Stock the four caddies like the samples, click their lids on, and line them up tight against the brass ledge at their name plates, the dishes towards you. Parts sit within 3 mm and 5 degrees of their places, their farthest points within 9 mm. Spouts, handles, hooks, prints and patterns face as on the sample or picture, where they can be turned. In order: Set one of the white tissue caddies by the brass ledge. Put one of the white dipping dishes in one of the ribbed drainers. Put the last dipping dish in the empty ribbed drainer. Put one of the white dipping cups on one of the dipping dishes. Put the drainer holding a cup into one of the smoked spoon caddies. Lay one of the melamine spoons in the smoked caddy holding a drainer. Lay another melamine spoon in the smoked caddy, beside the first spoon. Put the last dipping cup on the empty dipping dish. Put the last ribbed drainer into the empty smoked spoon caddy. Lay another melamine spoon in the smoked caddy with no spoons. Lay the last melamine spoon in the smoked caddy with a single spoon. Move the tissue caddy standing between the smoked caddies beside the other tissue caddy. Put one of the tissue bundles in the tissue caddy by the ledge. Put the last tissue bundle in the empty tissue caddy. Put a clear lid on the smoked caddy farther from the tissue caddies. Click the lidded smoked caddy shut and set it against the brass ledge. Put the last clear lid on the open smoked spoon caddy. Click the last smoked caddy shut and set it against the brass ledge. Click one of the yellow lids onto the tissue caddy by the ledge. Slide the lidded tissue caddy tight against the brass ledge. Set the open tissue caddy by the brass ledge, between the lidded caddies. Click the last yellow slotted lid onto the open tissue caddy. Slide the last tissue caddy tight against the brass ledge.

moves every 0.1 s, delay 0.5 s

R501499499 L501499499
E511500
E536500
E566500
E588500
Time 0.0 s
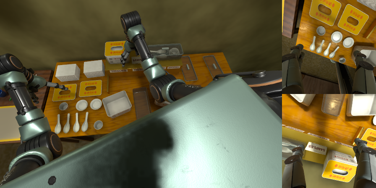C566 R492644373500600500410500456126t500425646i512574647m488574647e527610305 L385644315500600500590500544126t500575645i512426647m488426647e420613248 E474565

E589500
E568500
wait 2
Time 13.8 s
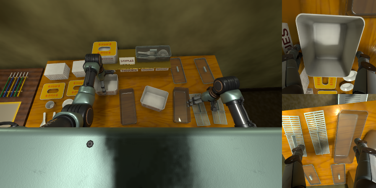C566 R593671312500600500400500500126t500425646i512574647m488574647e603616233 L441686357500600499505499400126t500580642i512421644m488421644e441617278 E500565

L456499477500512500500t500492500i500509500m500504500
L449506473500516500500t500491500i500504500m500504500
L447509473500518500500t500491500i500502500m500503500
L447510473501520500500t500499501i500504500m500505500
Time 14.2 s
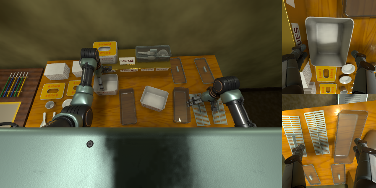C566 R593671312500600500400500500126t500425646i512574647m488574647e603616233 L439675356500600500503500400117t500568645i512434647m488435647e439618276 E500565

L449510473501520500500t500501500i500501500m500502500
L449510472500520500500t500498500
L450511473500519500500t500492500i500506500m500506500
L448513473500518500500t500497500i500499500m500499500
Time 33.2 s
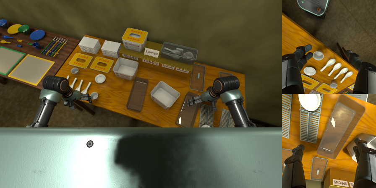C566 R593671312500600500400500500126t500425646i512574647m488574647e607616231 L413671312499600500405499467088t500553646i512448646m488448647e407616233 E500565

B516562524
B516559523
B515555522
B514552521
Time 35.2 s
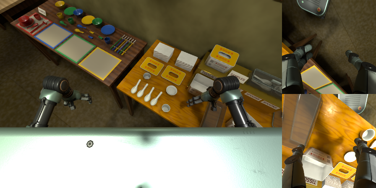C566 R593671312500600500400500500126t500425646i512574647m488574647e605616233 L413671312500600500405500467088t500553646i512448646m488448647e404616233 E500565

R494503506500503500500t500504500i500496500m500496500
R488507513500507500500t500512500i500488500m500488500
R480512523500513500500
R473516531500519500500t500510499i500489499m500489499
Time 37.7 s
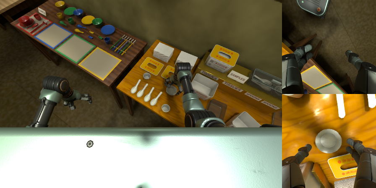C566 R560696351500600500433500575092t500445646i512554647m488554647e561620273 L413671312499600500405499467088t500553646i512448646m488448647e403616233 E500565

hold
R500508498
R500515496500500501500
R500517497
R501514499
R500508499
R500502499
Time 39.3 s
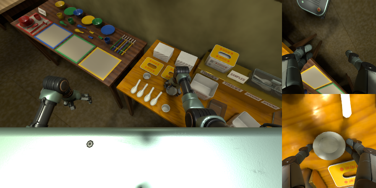C566 R560703350500600500433500575084t500449646i512550647m488550647e561619275 L413671312499600500405499467088t500553646i512448646m488448647e403616233 E500565

hold
Rt500503500
Rt500501500i500499500m500499500
hold
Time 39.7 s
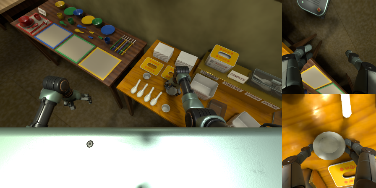C566 R560703350499600500433500575075t500453646i512545647m488545647e561619275 L413671312499600500405499467088t500553646i512448646m488448647e403616233 E500565

Ri500498500m500498500
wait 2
R501492499
R501484499
R501472499t500502500
R501461499
R500454499
R500452499
R500461499
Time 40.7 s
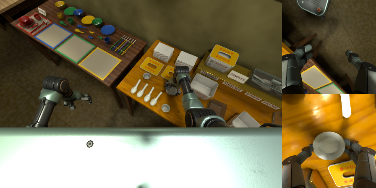C566 R560702350499600500433500575073t500453646i512544647m488543647e561619274 L413671312499600500405499467088t500553646i512448646m488448647e403616233 E500565

R501474499
R501486499
hold
hold
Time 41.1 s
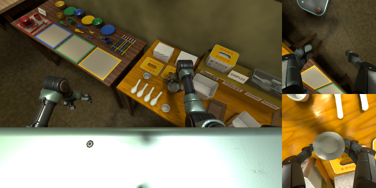C566 R560687350499600500433499575073t500453646i512544647m488543647e561621271 L413671312499600500405499467088t500553646i512448646m488448647e403616233 E500565

hold
B500499499
B498495495
B496486486
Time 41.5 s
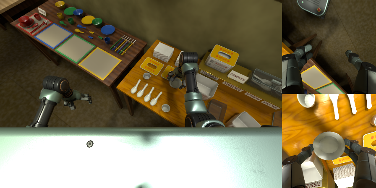C566 R560675350499600500433499575073t500453646i512544647m488543647e561621270 L413671312499600500405499467088t500553646i512448646m488448647e403616233 E500565

R502499499 B492475475
B488465464
B485457455
B483450447
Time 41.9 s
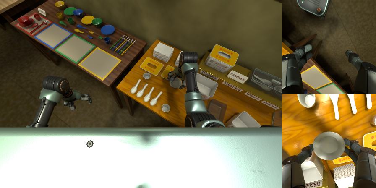C566 R561675350500600500433500575073t500453646i512544647m488543647e561621270 L413671312499600500405500467088t500553646i512448646m488448647e403616233 E500565

B480444441
B478440437
B477437433
B476435430
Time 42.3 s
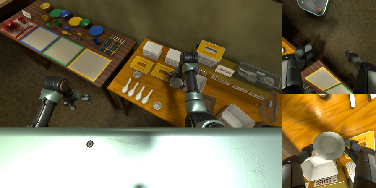C566 R562675350500600500433500575073t500453646i512544647m488543647e560621271 L415671312500600500405500467088t500553646i512448646m488448647e403616231 E500565

B477438433
B477440436
B478441438
B481447444
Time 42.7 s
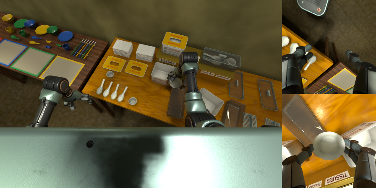C566 R561675350500600500433500575073t500453646i512544647m488543647e556621272 L413671312499600500405500467088t500553646i512448646m488448647e399616230 E500565

B484455451
B487463460
B490471469
B494481479
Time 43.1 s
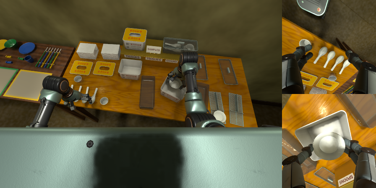C566 R560675350499600500433500575073t500453646i512544647m488543647e556621272 L413671312499600500405499467088t500553646i512448646m488448647e398616231 E500565

B497490489
hold
hold
hold
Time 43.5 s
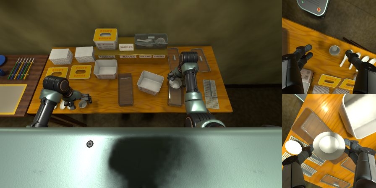C566 R560675350499600500433499575073t500453646i512544647m488543647e557621272 L412671312499600500405499467088t500553646i512448646m488448647e399616233 E500565

hold
hold
R511501496500499500500
R520504493500497500500
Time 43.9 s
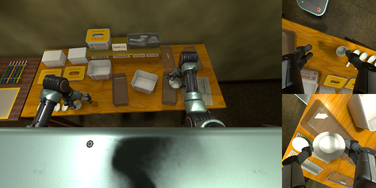C566 R560675350499600500433499575073t500453646i512544647m488543647e560621271 L413671312499600500405499467088t500553646i512448646m488448647e402616234 E500565

R532507490500494500500
R543509487500491500500
R552511485500488500500
R555512484500486501500
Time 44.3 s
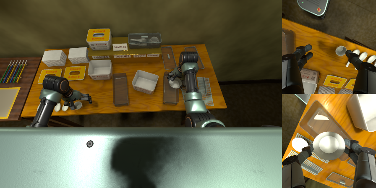C566 R561675350499600500433500574073t500453646i512544647m488543647e561621270 L413671312499600500405499467088t500553646i512448646m488448647e403616233 E500565

R557513482500485500500
R557513482500485500500
R556513483500486500500
R555512484500486500500
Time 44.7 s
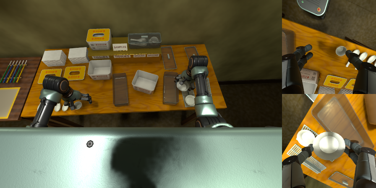C566 R576679346500600500426500567073t500453646i512544647m488543647e571622267 L413671312499600500405500467088t500553646i512448646m488448647e403616233 E500565

R551513484500488500500
R545514485500490500500
R532514490500494500500
R519513494501497499500
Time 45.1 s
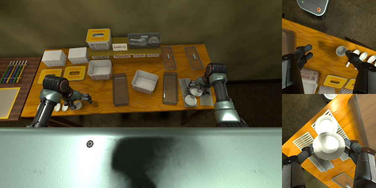C566 R599685339499600499413500549073t500453646i512544647m488543647e589619261 L413671312499600500405499467088t500553646i512448646m488448647e402616233 E500565

R508507497
R501501498
hold
hold
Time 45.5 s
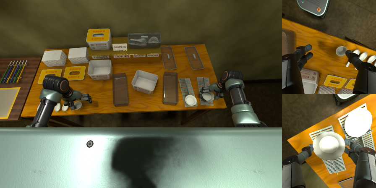C566 R620691333499600499406500534073t500453646i512544647m488543647e602614258 L413671312499600500405499467088t500553646i512448646m488448647e402616233 E500565

R500499499
hold
hold
hold
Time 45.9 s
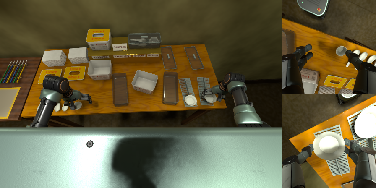C566 R624694332500600500405500533073t500453646i512544647m488543647e603613258 L413671312499600500405499467088t500553646i512448646m488448647e403616233 E500565

hold
R499499499500499500500
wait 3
R500499499
hold
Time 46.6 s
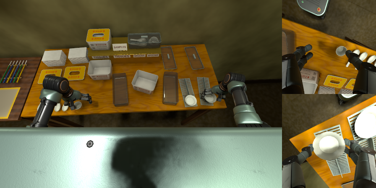C566 R624694332500600500405500533073t500453646i512544647m488543647e603613258 L413671312499600500405499467088t500553646i512448646m488448647e403616233 E500565

R499499499
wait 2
R499498499
hold
R499500499
R499505499500501501500
R498510500
R498514500
R499515500
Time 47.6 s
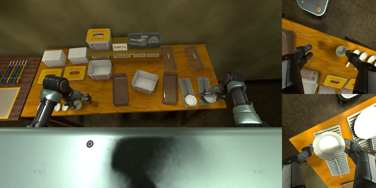C566 R623694332500600499405500532073t500453646i512544647m488543647e603613258 L413671312499600500405499467088t500553646i512448646m488448647e403616233 E500565

R500512500
R500508499t500501500m500499500
Ri500499500
R500500499t500499500i500501500m500501500
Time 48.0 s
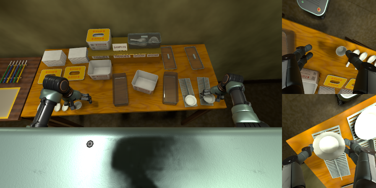C566 R623697332499600499406499533073t500453646i512544647m488543647e602614260 L413671312499600500405499467088t500553646i512448646m488448647e403616233 E500565

Rt500498500i500503500m500502500
Rt500496500i500504500m500504500
Rt500495500i500505500m500505500
Ri500506500m500507500
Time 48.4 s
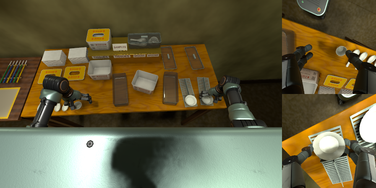C566 R623702332499600499406499533073t500453646i512544647m488543647e600614262 L413671312499600500405499467088t500553646i512448646m488448647e403616233 E500565

Rt500497500
hold
hold
hold
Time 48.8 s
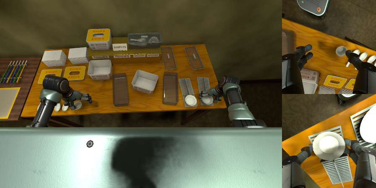C566 R623702332499600499406499533078t500451646i512547647m488545647e599614263 L413671312499600500405499467088t500553646i512448646m488448647e403616233 E500565

hold
R500492499 L494505501t500493500i500505500m500504500
R499484499 L486512504t500492500m500510500
R498475498 L477520507i500506500m500505500
R495469495 L470527509500501500500t500498500i500506500m500505500
R483466488 L465531510i500505500m500503500
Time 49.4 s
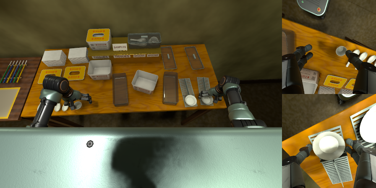C566 R623702332499600499406499533087t500447646i512552647m488551647e599614263 L413671312499600500405499467088t500553646i512448646m488448647e403616233 E500565

R470467479 L467530509500501499500i500504500
R461468472 L475525507t500498500
R457470469500500500500 L485518504t500501500i500501500
R458474470 L494509501t500495500i500505500m500505500
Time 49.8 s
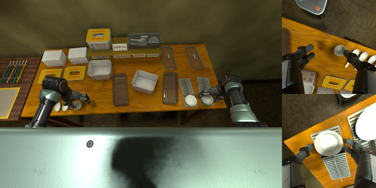C566 R622697332499600499406499533087t500447646i512552647m488551647e601614259 L408676314499600500405499468076t500546646i512453646m488455647e401615235 E500565

R461476472 Lt500498500i500501500m500501500
R470482479 Lt500495500i500503500m500503500
R480488486 Lt500499500i500498500m500498500
R490493493
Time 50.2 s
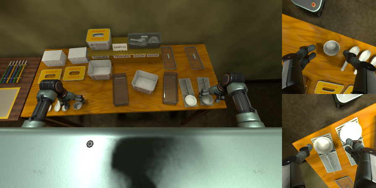C566 R611682324500600500405500533087t500447646i512552647m488551647e606614246 L395689318501600499405500469072t500546646i512457646m488457647e400615241 E500565

Lt500501500
R500500499500500500500
hold
hold
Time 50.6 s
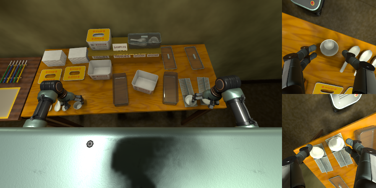C566 R596673314500600500405500533087t500447646i512552647m488551647e605615235 L393692319500600500405500469066t500543646i512460646m488460647e401615243 E500565

hold
hold
hold
L499507499501501501500
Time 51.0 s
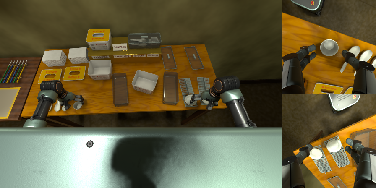C566 R593671312500600500406500533087t500447646i512552647m488551647e604616233 L393692319500600500405500469067t500543646i512458646m488458647e401615242 E500565

L499515499
L500517499
L500515499
L500508499
hold
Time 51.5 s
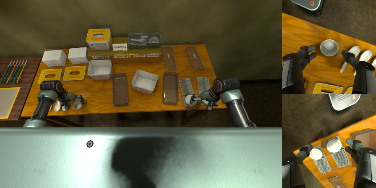C566 R593671312500600500406500533087t500447646i512552647m488551647e604616233 L393692319500600500405500469068t500543646i512458646m488458647e401615242 E500565

hold
L500499499t500496500i500504500m500504500
Lt500495500i500505500m500505500
Lt500495500i500505500
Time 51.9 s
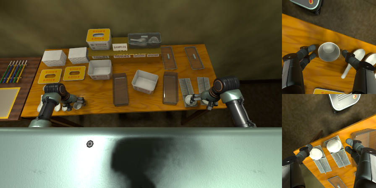C566 R593671312500600500406500533087t500447646i512552647m488551647e604616233 L393699319500600500405500470068t500543646i512458646m488458647e404617243 E500565

Lt500495500i500505500m500505500
Lt500495500i500505500m500505500
Lt500495500i500505500m500505500
Lt500495500i500505500m500505500
Lt500495500i500505500m500505500
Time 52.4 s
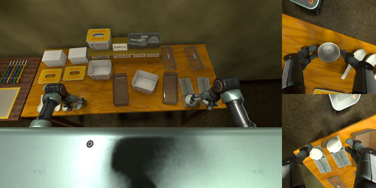C566 R593671312500600500406500533087t500447646i512552647m488551647e604616233 L393699319499600501405500470061t500539646i512461646m488461647e404617244 E500565

Lt500499500i500500501m500501500
Lt500497499i500501500m500502499
hold
Lt500496499i500503499m500503499
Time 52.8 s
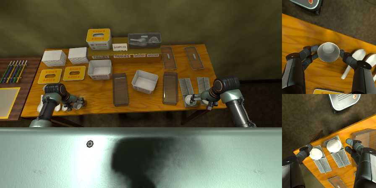C566 R593671312500600500406500533087t500447646i512552647m488551647e604616233 L393699319499600501405500470050t500534646i512467646m488467647e404617244 E500565

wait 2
L500492499
L500484499
L500472499
L500461499
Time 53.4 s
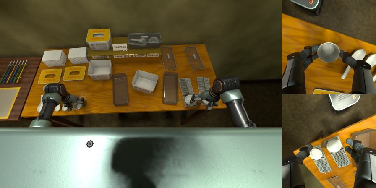C566 R593671312500600500406500533087t500447646i512552647m488551647e604616233 L393699319499600501405500470049t500533645i512467647m488467646e404617244 E500565

L500453499
L501452499
L501461498
L500473499
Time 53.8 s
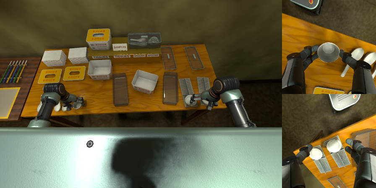C566 R593671312500600500406500533087t500447646i512552647m488551647e604616233 L393696319499600501405500470049t500533645i512468647m488467646e403616243 E500565

L500487499
L500495499
hold
hold
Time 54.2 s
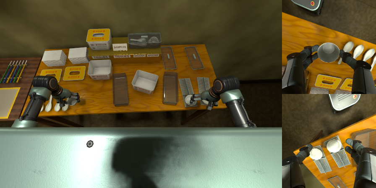C566 R593671312500600500406500533087t500447646i512552647m488551647e604616233 L393678319499600501405499470049t500533645i512468647m488467646e394610240 E500565

B501499499
B502494497
B504485493
B506477490
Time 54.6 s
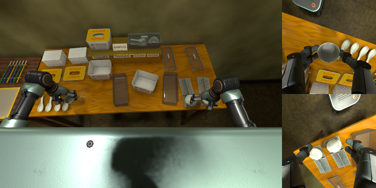C566 R593671312500600500406500533087t500447646i512552647m488551647e604616233 L393671319499600501405500470049t500533645i512468647m488467646e390607239 E500565

B508469486
B509462483
B511455480
B512449477
B513445475
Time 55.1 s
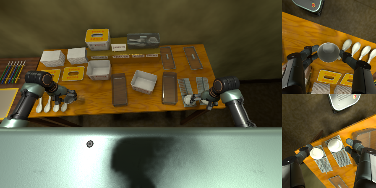C566 R594671312500600500406500533087t500447646i512552647m488551647e605616234 L394671319500600501405500470049t500533645i512468647m488467646e392607240 E500565

B514440473
B516436471
B516433469
B516432469
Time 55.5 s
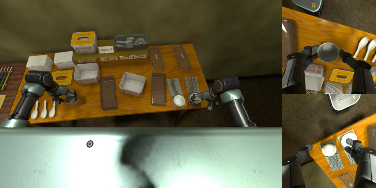C566 R594671312500600500406500533087t500447646i512552647m488551647e605616234 L394671319500600501405500470049t500533645i512468647m488467646e391607240 E500565

B517429468
B517430468
B516431468
B516432469
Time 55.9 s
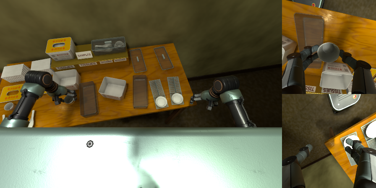C566 R593671312500600500406500533087t500447646i512552647m488551647e605616234 L393671319500600501405500470049t500533645i512468647m488467646e391607240 E500565

B516434470
B514440473
B513442473
B513448476
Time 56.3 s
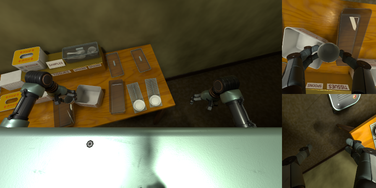C566 R593671312500600500406500533087t500447646i512552647m488551647e603616233 L393671319499600500405500470049t500533645i512468647m488467646e390607239 E500565

B512455479
B510460482
B508468486
B506474488
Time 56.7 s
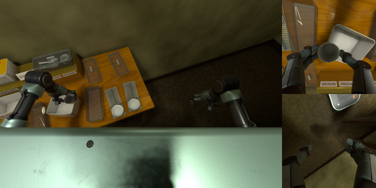C566 R593671312500600500406500533087t500447646i512552647m488551647e603616233 L392671319499600500405499470049t500533645i512468647m488467646e389607239 E500565

B505482492
B503490496
hold
hold
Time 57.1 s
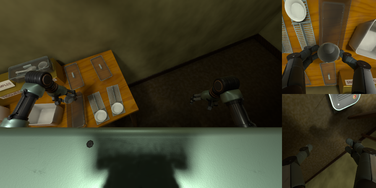C566 R592672312499600500406500533087t500447646i512552647m488551647e602616233 L392671319499600500405499470049t500533645i512468647m488467646e388607239 E500565

hold
hold
hold
hold
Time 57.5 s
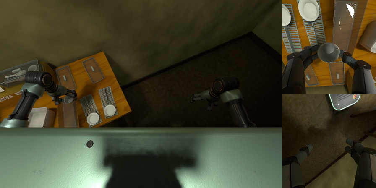C566 R592672312499600500406500533087t500447646i512552647m488551647e602616233 L392671319499600501405499470049t500533645i512468647m488467646e388607239 E500565

L511501498500498500500
L521505496500496500500
L535509493500492500500
L547512491500487500500
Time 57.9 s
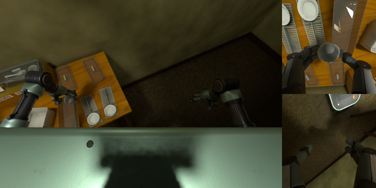C566 R593671312500600500406500533087t500447646i512552647m488551647e604616233 L393671319500600501405500470049t500533645i512468647m488467646e391607239 E500565

L556513491500484500500
L562514491499482500500
L562515491499481500500
L560515491500481500500
